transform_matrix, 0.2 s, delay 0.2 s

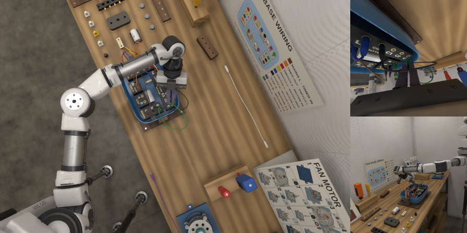R 738 -9 958, -60 -37 -71, 51 -86 1, 7. Base. Camera 621 -109 1943, 8 5 -100, 58 -82 0
matrix: 0.618 0.511 -0.597 0.738 0.357 -0.860 -0.366 -0.009 -0.700 0.013 -0.714 0.958; gripper: 0.007
base: 0.000 0.000 0.000

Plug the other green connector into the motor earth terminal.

matrix: 0.620 0.510 -0.597 0.739 0.360 -0.860 -0.361 -0.011 -0.697 0.009 -0.717 0.954; gripper: 0.000
